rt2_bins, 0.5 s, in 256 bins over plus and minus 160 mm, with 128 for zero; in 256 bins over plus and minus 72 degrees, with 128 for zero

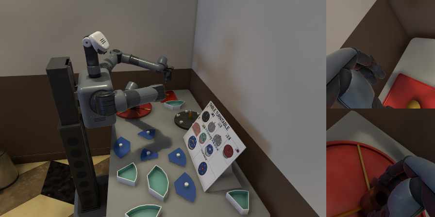R 289 318 43, 0 0 -100, 30 95 0, 38, tips 16 19 123, 26 74 125, 6 73 124, -13 40 60. L 622 464 152, -1 0 -100, -61 -79 0, 52, tips 17 -12 124, 27 -81 125, 6 -81 125, -13 -40 67. Base. Camera 81 -1093 841, 27 82 -51, 95 -30 2

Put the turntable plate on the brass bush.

0 187 83 163 128 128 121 193 129 129 127 128 128 128 128 128 128 128 129 125 128 128 128 128 128 128 116 128 128 128 128 128 128 128 128 128 128 128 128 128 128 128
